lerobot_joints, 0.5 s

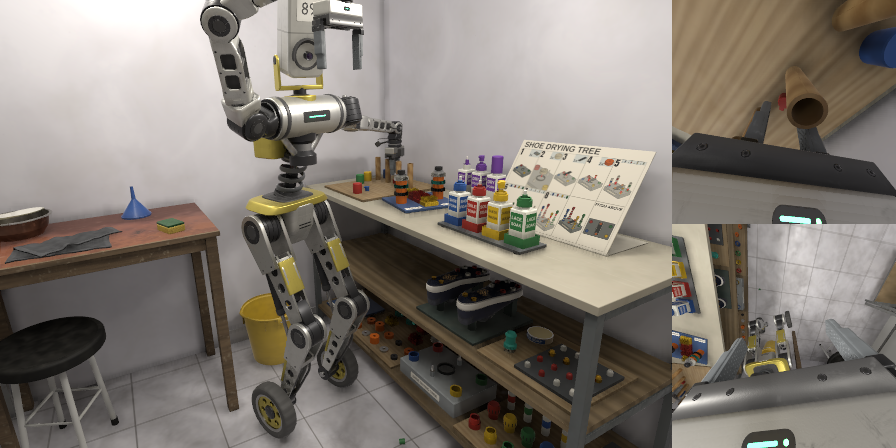R joints 158 28 -134 75 -37 105 -150, 406 -225 1291, 0 0 -100, 0 -100 0, 110. L joints 104 133 -106 52 -94 80 107, -95 736 850, 0 0 -100, -10 100 0, 36. Torso joints 409. Base. Camera 1061 -988 1231, -64 71 -30, 75 66 -4
{"right_j1.pos": 158.1, "right_j2.pos": 28.3, "right_j3.pos": -134.5, "right_j4.pos": 74.6, "right_j5.pos": -36.6, "right_j6.pos": 105.5, "right_j7.pos": -150.1, "right_grip.pos": 100, "left_j1.pos": 104.2, "left_j2.pos": 132.6, "left_j3.pos": -106.1, "left_j4.pos": 52.0, "left_j5.pos": -94.0, "left_j6.pos": 79.9, "left_j7.pos": 106.7, "left_grip.pos": 33, "t1.pos": 409.1, "forward.pos": 0.0, "left.pos": 0.0, "turn_left.pos": 0.0}

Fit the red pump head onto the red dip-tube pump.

{"right_j1.pos": 158.1, "right_j2.pos": 28.4, "right_j3.pos": -134.5, "right_j4.pos": 74.8, "right_j5.pos": -36.7, "right_j6.pos": 105.3, "right_j7.pos": -150.1, "right_grip.pos": 100, "left_j1.pos": 106.0, "left_j2.pos": 132.3, "left_j3.pos": -107.1, "left_j4.pos": 50.7, "left_j5.pos": -94.9, "left_j6.pos": 79.5, "left_j7.pos": 106.2, "left_grip.pos": 33, "t1.pos": 409.9, "forward.pos": 0.0, "left.pos": 0.0, "turn_left.pos": 0.0}
